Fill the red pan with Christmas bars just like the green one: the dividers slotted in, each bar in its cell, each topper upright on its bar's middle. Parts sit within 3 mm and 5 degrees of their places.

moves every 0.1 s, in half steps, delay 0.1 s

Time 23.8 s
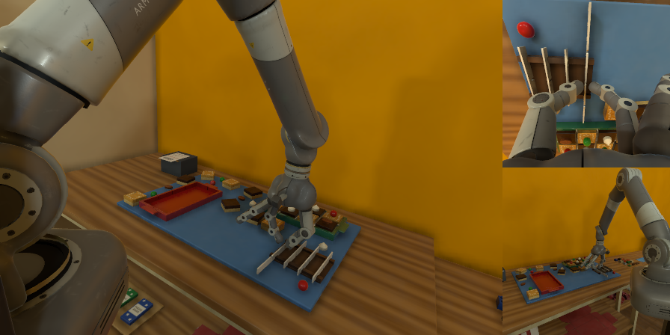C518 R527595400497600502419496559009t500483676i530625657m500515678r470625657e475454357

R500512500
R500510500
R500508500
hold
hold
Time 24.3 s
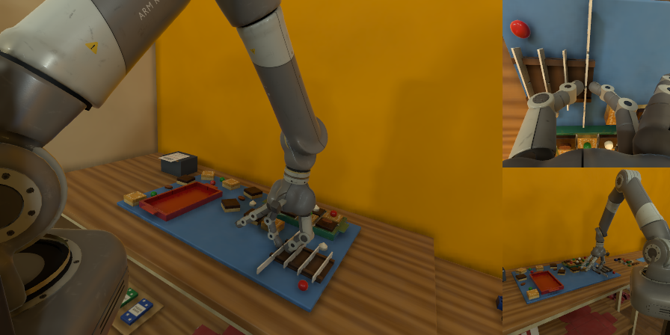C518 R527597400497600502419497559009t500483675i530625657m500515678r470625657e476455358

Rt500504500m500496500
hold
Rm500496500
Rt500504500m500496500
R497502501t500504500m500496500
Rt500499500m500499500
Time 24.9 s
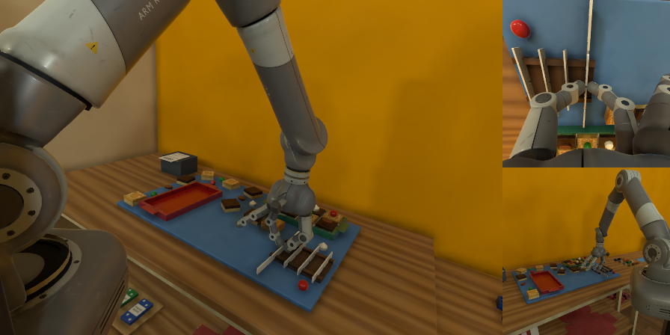C518 R527597400497600502419497559000t500487676i530625657m500511678r470625657e476455358

Rt500502499i500499501m500495498r500499501
Rt500503498i500494505m500493496r500494505
Ri500491507r500491507
Rt500504499i500492507r500492507
R500502500i500492506m500494498r500492506
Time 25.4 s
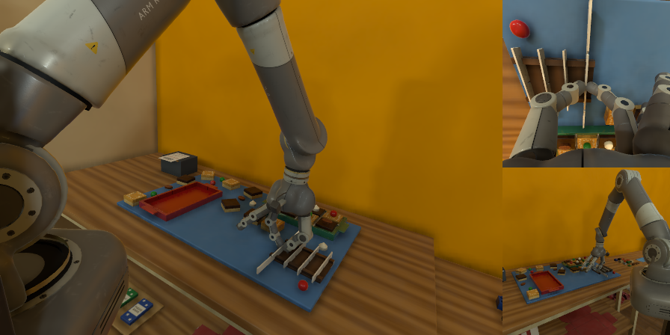C518 R527597400497600502419497559000t500487675i530617663m500509677r470617663e476455358

Ri500492506r500492506
hold
R500500500i500495503r500495503
R500496500
R500492500i500497502r500497502
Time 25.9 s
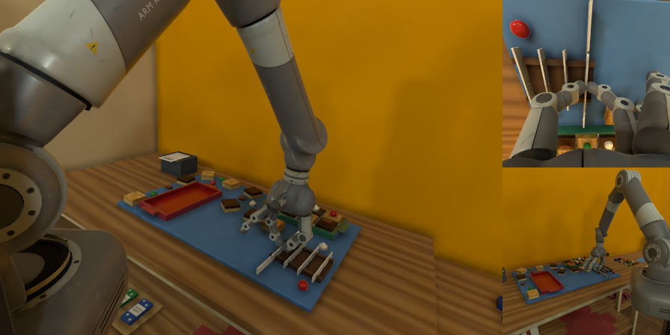C518 R527597400497600502419496559000t500487676i530608670m500510678r470608670e476455358

R500490500t500504498i500496502r500496502
R500488500
R500488500
R500490500i500497501r500497501
R500492500i500496502r500496502
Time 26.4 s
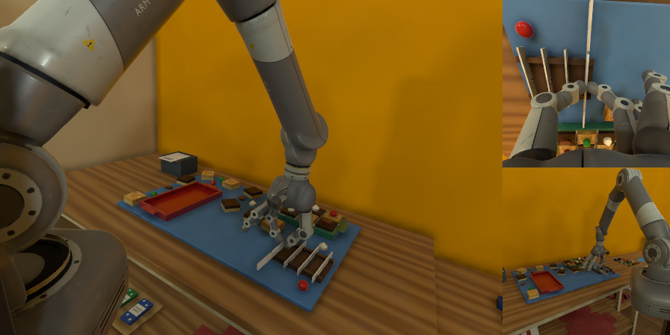C518 R527594400497600502419496559000t500488675i530603672m500510678r470603672e475453357

R500494500
hold
hold
hold
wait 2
R491484509
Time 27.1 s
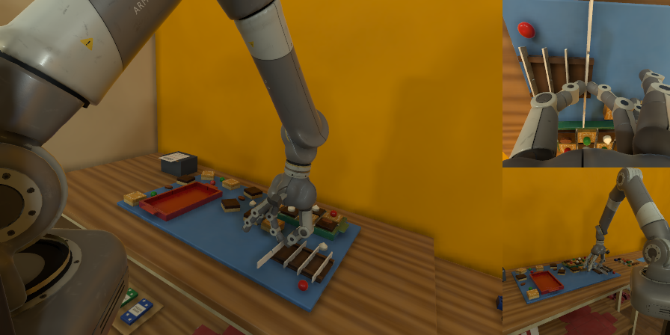C518 R527593400497600502419496559000t500488675i530600674m500510678r470600674e475453356

R479468518
R456470533
R437480547
R423488560499500502500
R414492567501500503500
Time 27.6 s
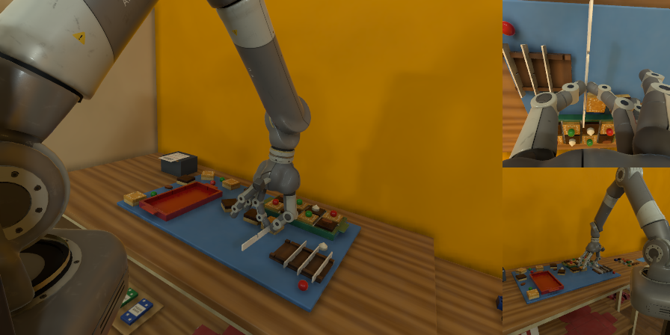C518 R513587411497600502419496559000t500488675i530600674m500510678r470600674e466450358

R412498570
R410500571501498503500
R410500571e460508530
R411500569501500503500
R411500569
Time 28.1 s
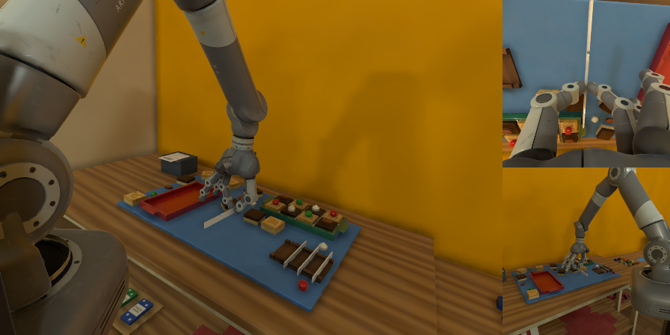C518 R488587431495600502419495559000t500488675i530600674m500510678r470600674e455451366

R412500570503500504500
R411500569
R411500569
R412502567502498501500
R415504565
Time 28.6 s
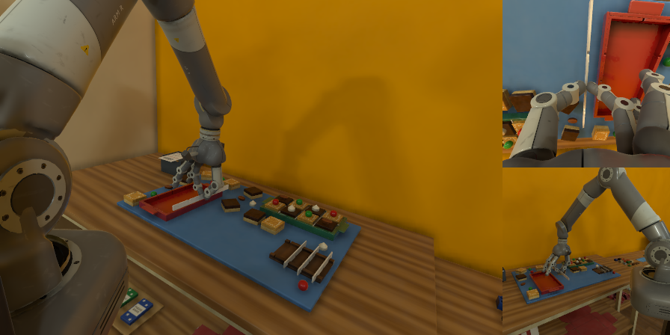C518 R463587450493600503419493558000t500488675i530600674m500510678r470600674e446456374

R426506557
R441510547501500503500
R462516531
R480520516502500501500
R492514507
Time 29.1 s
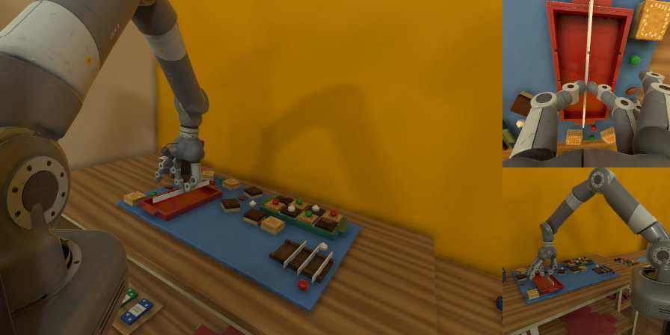C518 R449591461492600503419492558000t500488675i530600674m500510678r470600674e440462382

hold
hold
R501500498
hold
hold
hold
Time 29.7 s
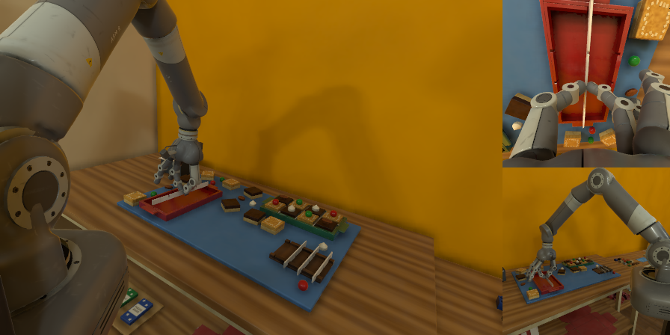C518 R448592461492600504419491558000t500488675i530600674m500510678r470600674e441462382

R503502502
R505506503499498502500
R503506502
R499504502
R497504501
R497504501
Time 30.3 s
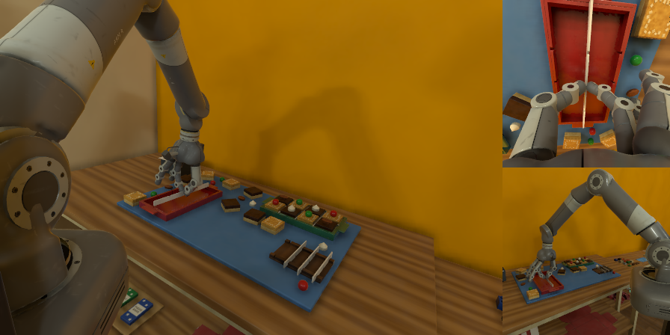C518 R449593462491600503419491557000t500488675i530600674m500510678r470600674e441463383

R500502500
R503502499
hold
R503504499
R500504500501500498500
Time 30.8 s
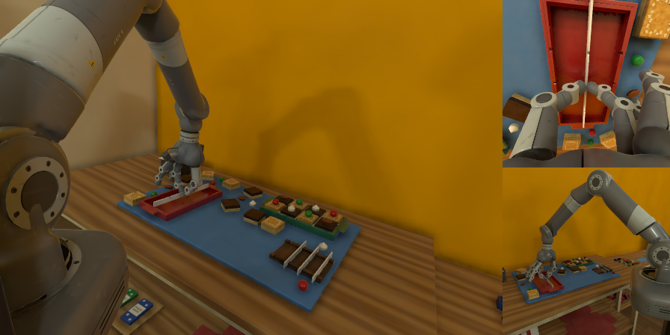C518 R449594462491600503419491557000t500488675i530600674m500510678r470600674e442464383

hold
R497502501
hold
R500504500
hold
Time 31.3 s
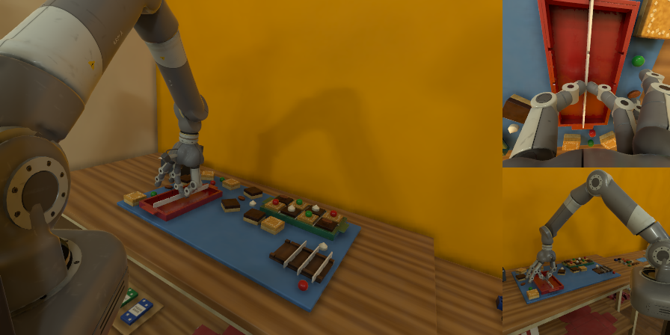C518 R449595462492600503418492557000t500488675i530600674m500510678r470600674e441464384

R501502498
hold
hold
hold
hold
R500506500t500502500m500497499
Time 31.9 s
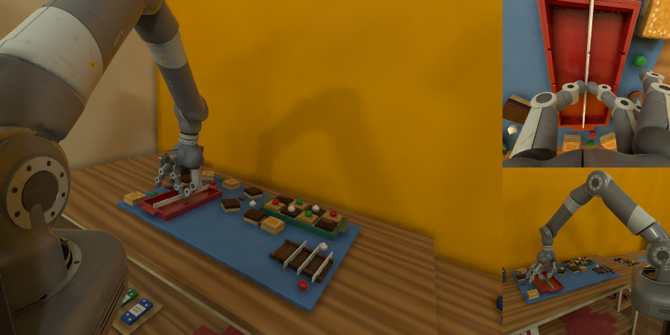C518 R449595462492600503418491557000t500488675i530600674m500510678r470600674e441464384

R500510500t500499500m500499500
R499508502t500498500m500501500
R500504500t500497500m500503500
Rt500496500m500504500
R500500500t500497500
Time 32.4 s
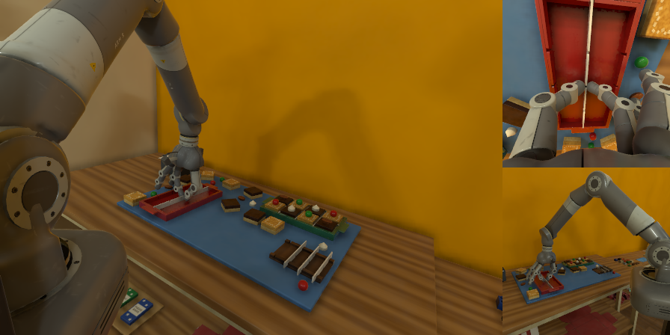C518 R449597462492600503418492557005t500485675i530600674m500512678r470600674e441465384

Rm500502500
hold
hold
R501482498t500501500m500499500
R507466495
R528462479i500511494m500501500r500511494
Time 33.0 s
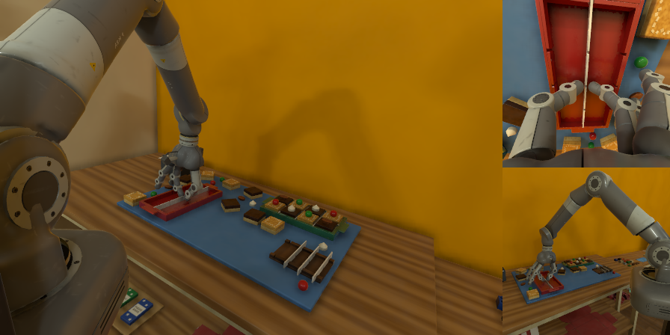C518 R449594462492600504418491557008t500483675i530600674m500514678r470600674e441463382

R554472461501500498500i500516490m500501500r500516490
R575480448t500499500i500516489r500516489e521470466
R585488438i500514489r500514489
R589494435498502499500i500510492r500510492
R593498433i500507495r500507495
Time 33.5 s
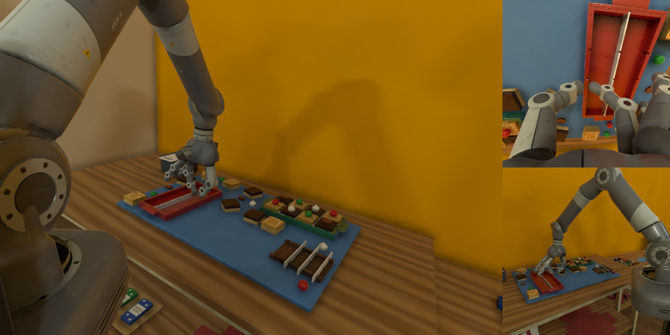C518 R467588449493600504419492557008t500483675i530619661m500515678r470619661e449455373

R592500435i500504497r500504497
R592500435497500496500
R593500433
R591500432i500503497r500503497
R593500433498502499500i500504496r500504496
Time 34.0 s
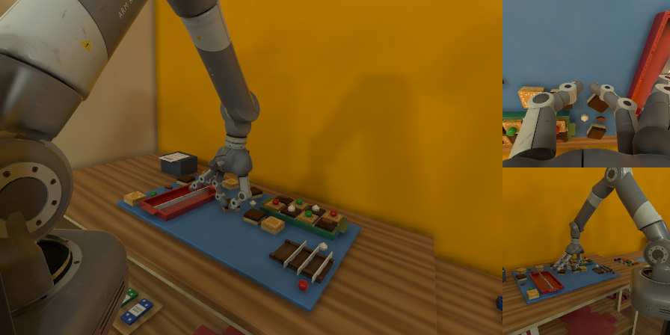C518 R493588430495600503419494558009t500483675i530621660m500515678r470621660e460452365

R592500435
R590500434499500497500
R592500435497500496500i500503497r500503497
R590500434
R588504437i500503497r500503497
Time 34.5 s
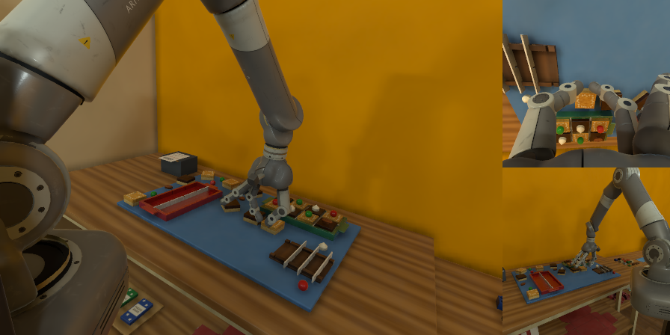C518 R519588411496600502419495558009t500483675i530622660m500515678r470622660e471452358

R577506445499502497500
R561510456
R539516471i500503497r500503497
R521520482
R508514493
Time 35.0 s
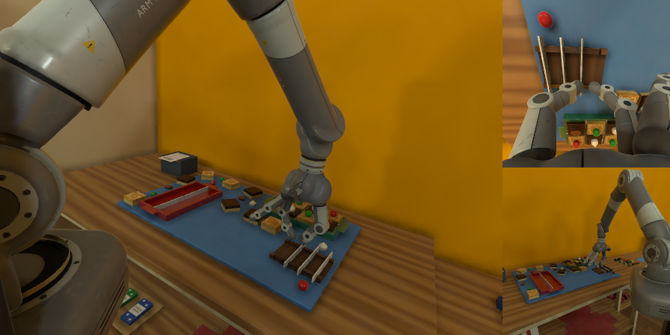C518 R536591399497600502419496559009t500483675i530620661m500515678r470620661e479455355

R502506501i500503497r500503497
hold
R500500500i500503497r500503497
Ri500503497r500503497
Ri500506494r500506494
hold
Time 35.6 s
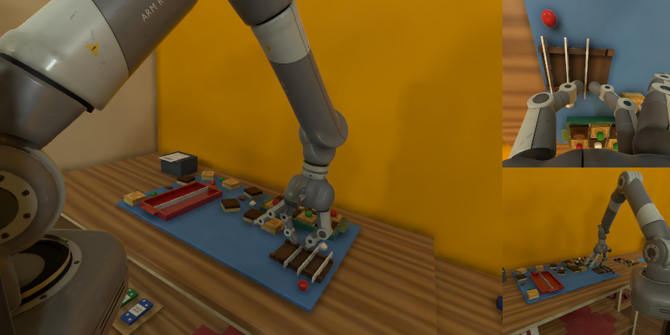C518 R537593398497600502419497559009t500483675i530618663m500515678r470618663e480456356

Rr500507494
hold
Rr500503497
Rr500503497
R500506500r500503497
R498514499
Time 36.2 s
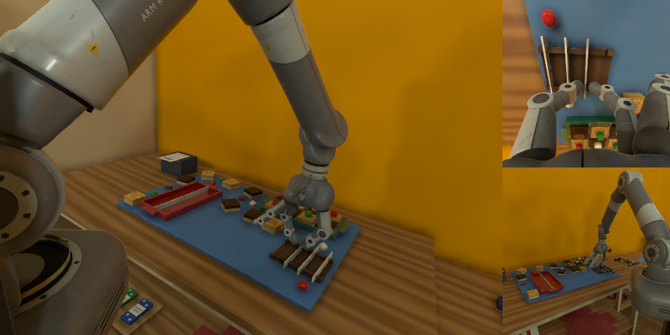C518 R537593398497600502419497559009t500483675i530619662m500515678r470621661e480456356

R497516501
R499514502r500505496
R500512500
R501512498r500502498
R500508500
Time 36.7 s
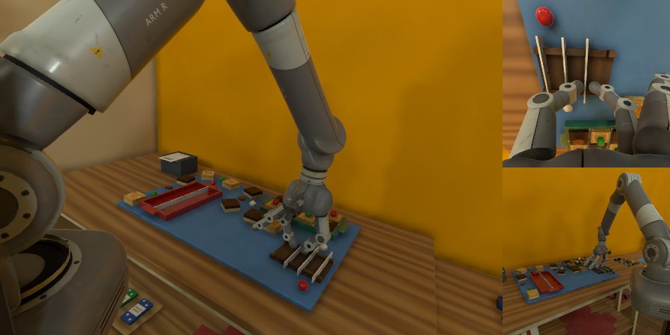C518 R536597398497600502419497559009t500483675i530619662m500515678r470625657e481458357

hold
R500502500
Rt500500501
hold
Rt500499501
Rt500503501m500496500
Rt500505500m500495500
Rm500495500
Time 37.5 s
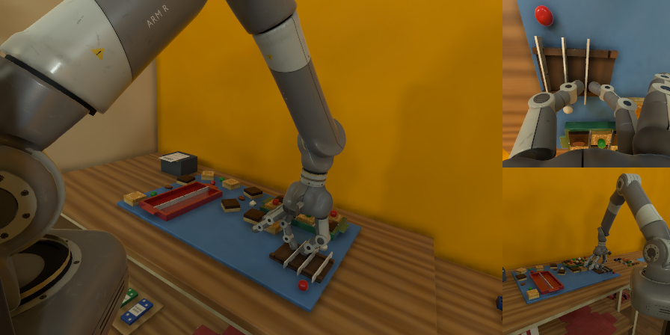C518 R537597398498600502419497559005t500484676i530619662m500513678r470625657e481458357

Rt500506500m500495500
Rt500502499i500505495m500497498
Rt500504498i500502498m500492496r500494505
Ri500498501r500493506
Rt500505498i500496503m500492497r500493506
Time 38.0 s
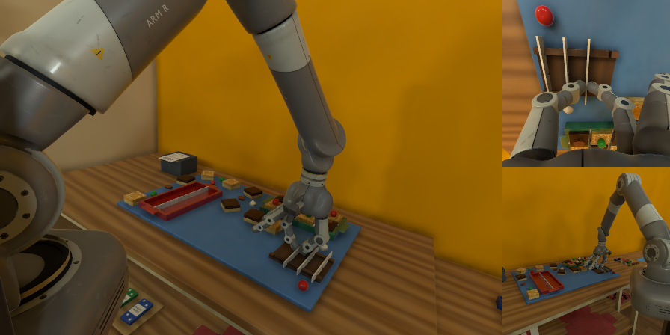C518 R537597398498600502419497559000t500488676i530618663m500510678r470622659e481458357

Ri500497502r500492506
Ri500499501r500492506
Rr500492506
Ri500502499m500492497r500492505
R500498500
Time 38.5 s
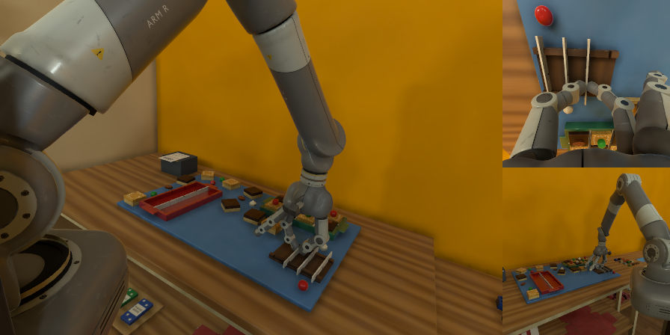C518 R536597398497600502419497559000t500488676i530611668m500510678r470612667e481458357

R500494500
R500490500r500494503
R500490500i500499500r500494503e489496503
R500488500r500494503
R500488500i500498501
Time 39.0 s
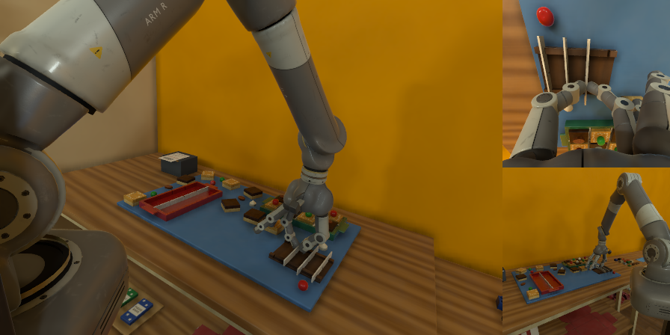C518 R536595398497600502419497559000t500488676i530610669m500510678r470603672e480457357

R500490500i500495503
R500494500i500494504
hold
R500498500
hold
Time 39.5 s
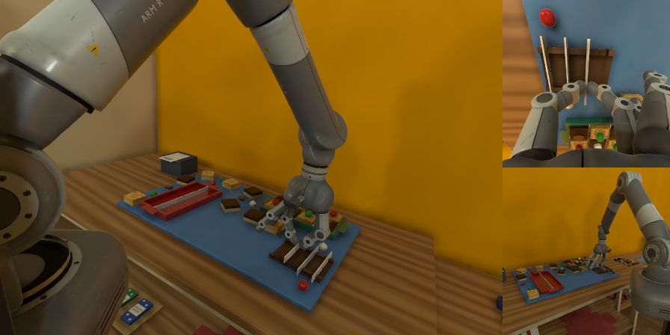C518 R536593398497600502419497559000t500488676i530604672m500510678r470600674e479456357

hold
hold
R492484507500504500500
R480470519500510500500
R461472537500518500500
R442482555500528500500
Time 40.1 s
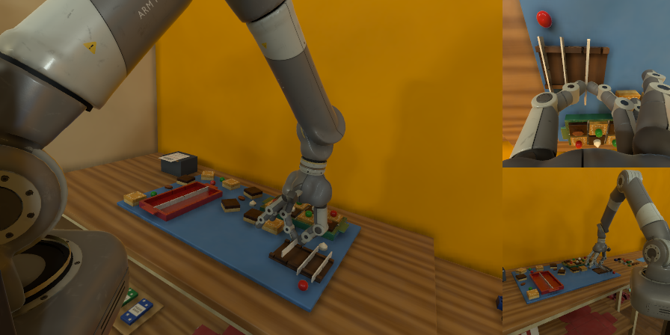C518 R533589401497600502423497564000t500488676i530604673m500510678r470600674e475454357

R428488567500536500500
R419494574499542502500
R421498575499546502500
R424500574502548501500
R426500571502548501500
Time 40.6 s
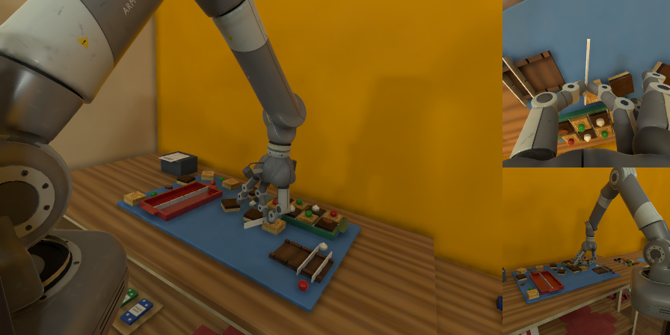C518 R513587421498600503453496588000t500488676i530604673m500510678r470600674e461453366

R428500567500548500500
R431500566502548501500
R431500566502548501500
R431500566502548501500
R430500568502548501500
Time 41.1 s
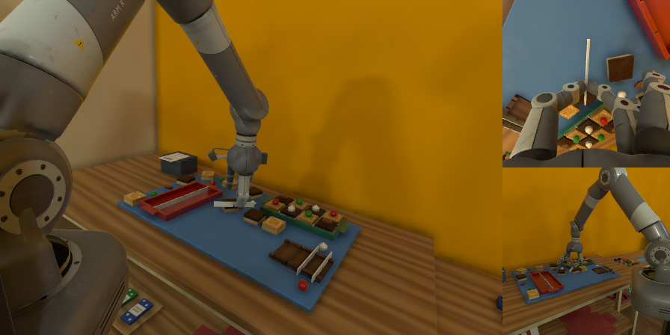C518 R493587440499600504499496600000t500488676i530604673m500510678r470600674e447457375

R426500571502548501500e436524537
R422500573501546498500e433530538
R421502575501544498500e439534535
R425504572502542501500
R433506566502534501500
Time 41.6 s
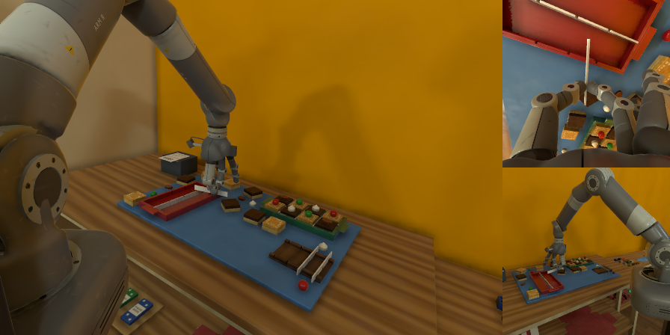C518 R472587461502600505542495590000t500488676i530604673m500510678r470600674e430466385

R445510554501524498500
R463516534503516499500
R480520519502508501500
R493514508
R499506502
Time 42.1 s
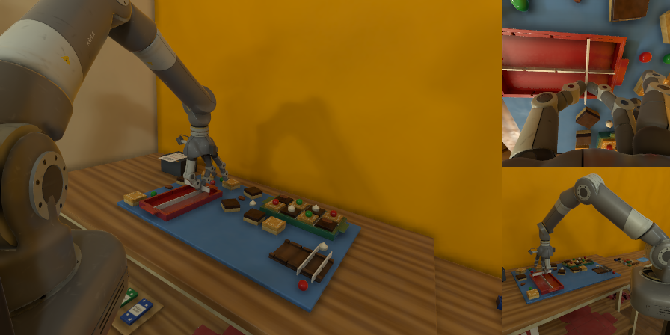C518 R461591472503600505558495581000t500488676i530604673m500510678r470600674e424473390

R501502498502502501500
hold
R500500500500500500500
R500500500
hold
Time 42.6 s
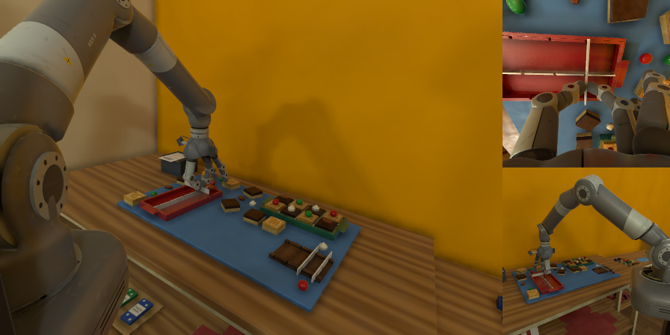C518 R460592472502600505559494581000t500488676i530604673m500510678r470600674e424473390

hold
hold
R502502497501500503500
R502506492503500504500
R503506495503500504500
R500504500
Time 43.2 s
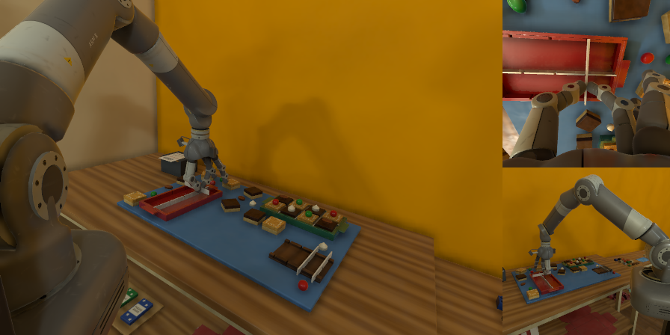C518 R461593470501600506559495581000t500488676i530604673m500510678r470600674e426472390

R501504503
R502504501
hold
R501502498499500497500
R499502497
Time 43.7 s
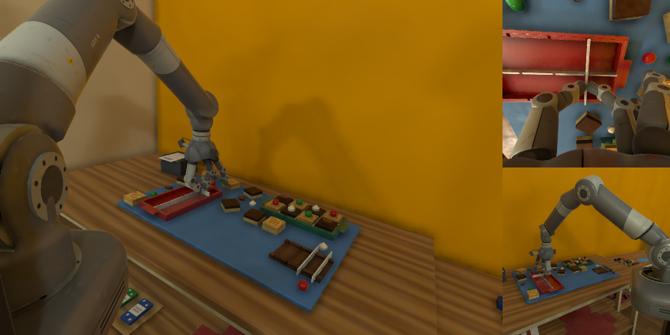C518 R461593471500600506559495581000t500488676i530604673m500510678r470600674e425472390

R499502497
R500502500498500499500
R502504501497500496500
hold
R500502500
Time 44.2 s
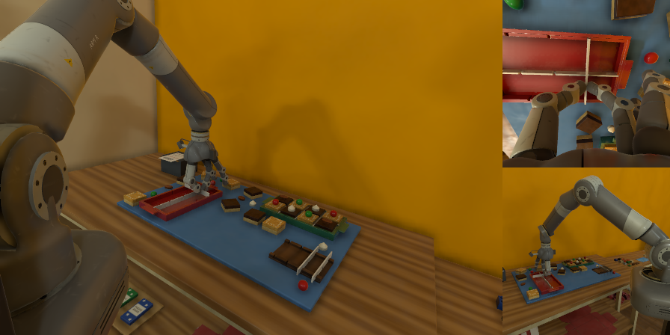C518 R461594471503600505558494581000t500488676i530604673m500510678r470600674e424473391

R500502500
hold
R500502500
hold
hold
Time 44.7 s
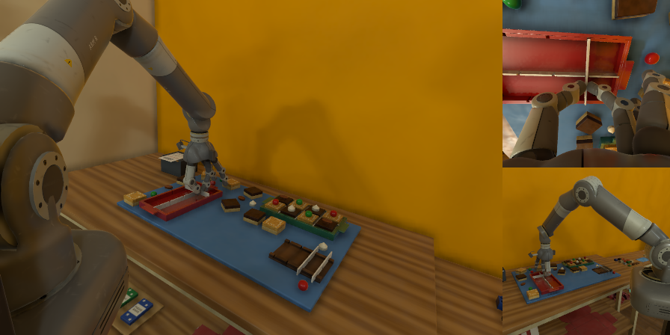C518 R461595471503600505558494581000t500488676i530604673m500510678r470600674e424474391

hold
hold
R500506500t500502499m500496498
R500510500t500499500m500499500
R500510500t500498500m500502500
Rt500497500m500503500
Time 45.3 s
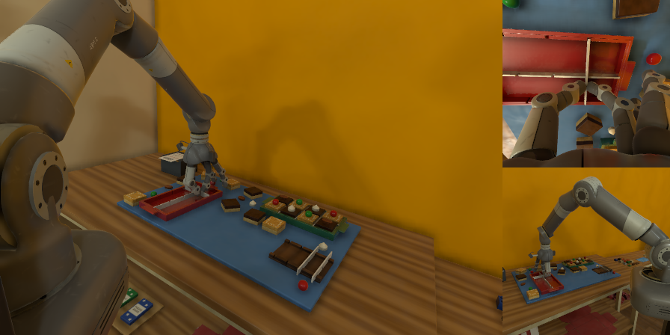C518 R461596471503600505558494581000t500487676i530604673m500511678r470600674e424474391

R500502500t500496500m500504500
Rm500504500
Rt500497500i500510493r500512493
Ri500511492r500513492
Rt500498500
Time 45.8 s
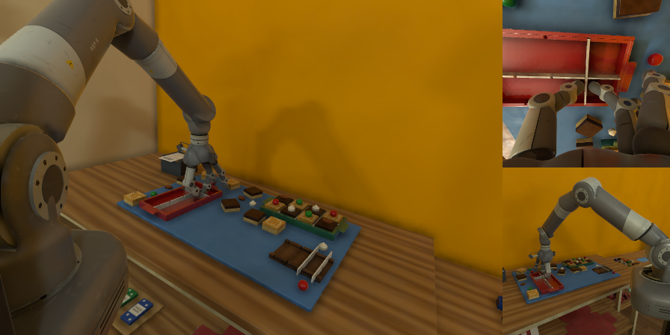C518 R461597471503600505558494581009t500483676i530608670m500515678r470606671e424475392

Rt500499500i500505497r500505497
R500496500t500501500i500512491m500498499r500513490
R501480498500498500500t500501500m500499500r500510492
R508464493500496500500r500509493
R529462473500488500500
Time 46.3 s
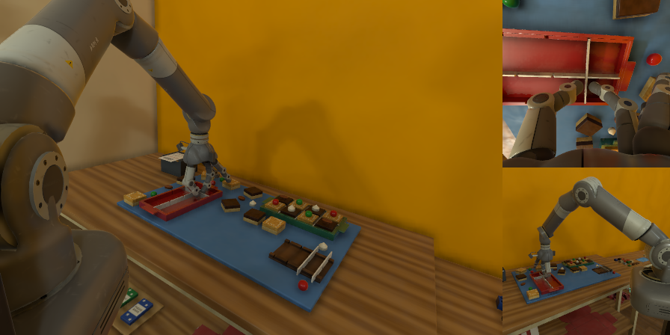C518 R461594470503600505557494582009t500483676i530623658m500515678r470622659e425472390

R553472450498478499500
R575482432499466502500
R585490422499460502500
R587494418498454499500
R585498419498452499500
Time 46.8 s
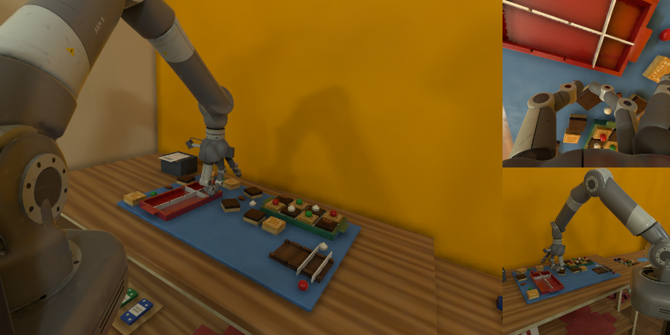C518 R479588454501600505531494595009t500483676i530625657m500515678r470625657e439460380

R584500421497450501500
R584500423497450501500
R583500425498450499500
R580500423498448499500
R582498424500448500500e554490466
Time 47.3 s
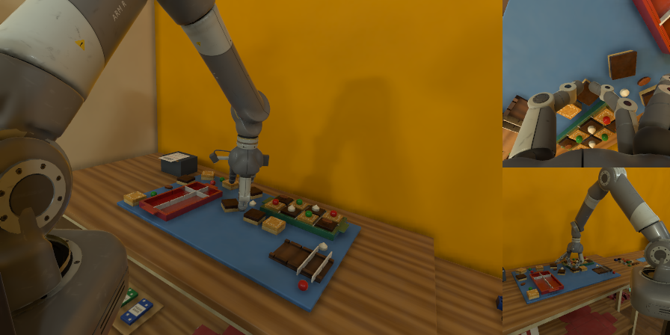C518 R502588432499600504483495598009t500483675i530625657m500515678r470625657e457454370

R582500424500450500500
R583500422498450499500
R586500420498450499500
R587502418498454499500
R586502420498458499500
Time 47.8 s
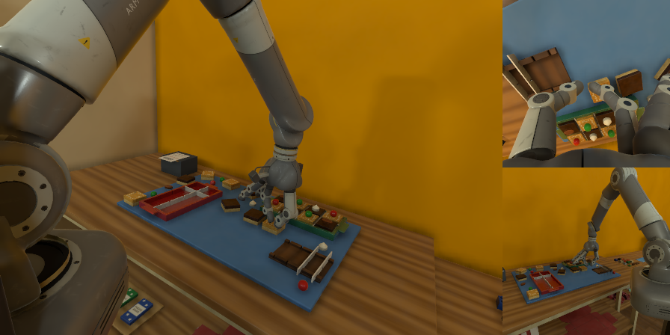C518 R526588410498600503438496578009t500483675i530625657m500515678r470625657e472453359

R574506429498466499500
R562510443500474500500
R542516462500482500500
R522520480500490500500
R508514493
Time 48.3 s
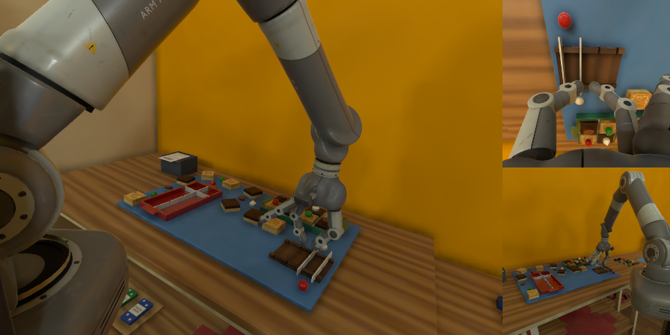C518 R543591394496600502419496559009t500483675i530625657m500515678r470625657e483456353

R501506498
hold
hold
hold
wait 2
R500506500
